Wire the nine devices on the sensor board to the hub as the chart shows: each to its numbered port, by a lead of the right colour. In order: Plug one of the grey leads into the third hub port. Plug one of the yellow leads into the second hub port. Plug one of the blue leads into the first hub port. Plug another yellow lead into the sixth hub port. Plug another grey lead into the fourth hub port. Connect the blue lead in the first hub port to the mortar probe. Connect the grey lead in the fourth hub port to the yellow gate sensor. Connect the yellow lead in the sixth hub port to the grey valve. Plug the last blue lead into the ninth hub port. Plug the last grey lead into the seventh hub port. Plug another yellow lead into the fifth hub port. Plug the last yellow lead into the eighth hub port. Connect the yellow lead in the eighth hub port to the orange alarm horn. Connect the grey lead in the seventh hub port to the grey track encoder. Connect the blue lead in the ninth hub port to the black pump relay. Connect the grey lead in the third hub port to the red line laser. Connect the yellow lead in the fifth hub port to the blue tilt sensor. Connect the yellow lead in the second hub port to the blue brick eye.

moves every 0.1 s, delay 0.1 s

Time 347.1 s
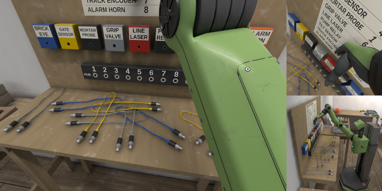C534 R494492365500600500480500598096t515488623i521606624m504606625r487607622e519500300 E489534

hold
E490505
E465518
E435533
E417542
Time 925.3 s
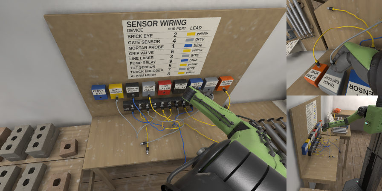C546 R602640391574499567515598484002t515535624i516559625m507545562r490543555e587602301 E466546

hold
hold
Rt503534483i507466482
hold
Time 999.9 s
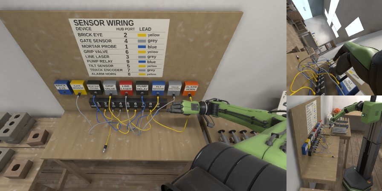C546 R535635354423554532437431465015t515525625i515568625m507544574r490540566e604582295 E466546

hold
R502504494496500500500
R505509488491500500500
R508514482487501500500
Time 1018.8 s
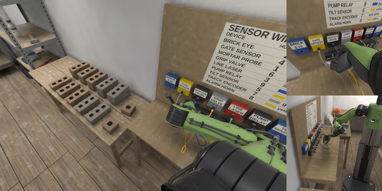C546 R546633360482579558596503527001t515536623i516560625m507545562r490543556e592604290 E466546

R488498516506511514500
R488499518505511513500m500500501
R488500520504512513500
R489500521503513513500
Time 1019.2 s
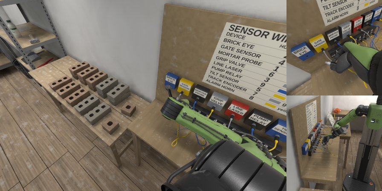C546 R541632367477571566597519513002t515535623i516560625m507546562r490544555e586610292 E466546

R489501523503513512500
R490501524502513512500
R491502524502514512500
R493503525501515511500
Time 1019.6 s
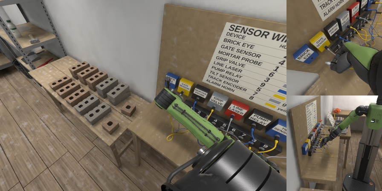C546 R536632377478564574593537495002t515535623i516560625m507545562r490544555e573617297 E466546

R493503527499515510500
R493503528498515510500t502516495i503484494r500499501
R493502524496516508500
R493500519493515507500
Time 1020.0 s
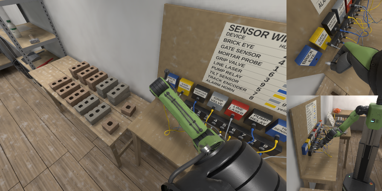C546 R533634389485562577582551474002t515535623i516560625m507545562r490544555e560618305 E466546

R494500515491514505500t502514495i502486495
R497501512490513504500
R501503509490511502500
R505505508492508501500t503514495
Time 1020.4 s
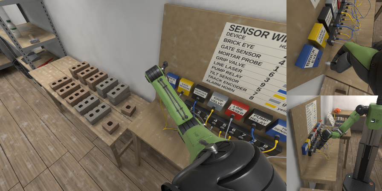C546 R531635396496571571569553451002t515536624i516560625m507546563r490543556e547614315 E466546

R508507510495505500500
R509506511497502500500
R506503507
hold
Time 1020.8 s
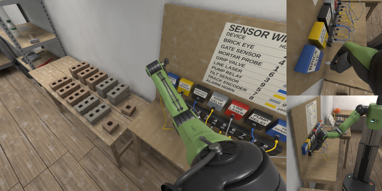C546 R534638400501577564565548441002t515536624i516560625m507546563r490543556e543609320 E466546

hold
hold
R500500500
hold
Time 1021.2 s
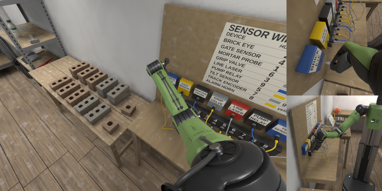C546 R535638401501577564565548441002t515536624i516560625m507546563r490543556e543609321 E466546

hold
hold
hold
hold
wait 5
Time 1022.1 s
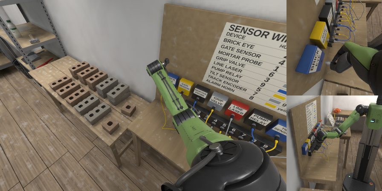C546 R535638401501577564565548441002t516536624i516560625m507546563r490543556e543609321 E466546

hold
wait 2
R502499503495501500500
R504499507492501500500
R505499508494501500500t503516494i502485494
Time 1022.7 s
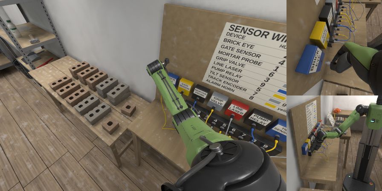C546 R535638401502579562564546439002t516536624i516560625m507546563r490543556e542608322 E466546

R505500506t503514495i501486495
R505500505500500500500i502486495
R504500504
R503499504
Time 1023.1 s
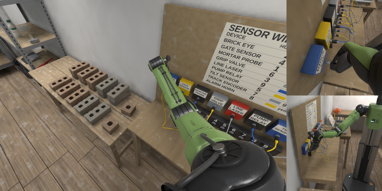C546 R537638404502582558564543436002t516536624i516560625m507546563r490543556e540604325 E466546

R502498505
Rt503516494i502484494
R501500503501500500500t504519492i503481492
Rt504522491i504477491
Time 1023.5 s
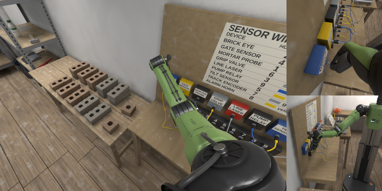C546 R538638405502582558564543436002t516536624i516561625m507546563r490543556e540603326 E466546

Rt504525489i505474489
R501500501t504528487i506471486
Rt505532484i507468483
R504501504i507467483
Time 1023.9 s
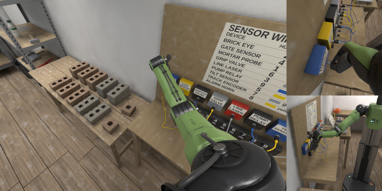C546 R538638406502581558564544437001t516537623i516561625m507546563r490543556e540603326 E466546

R506501506t505533483i507466482
R506501508
R507501509
R508501511
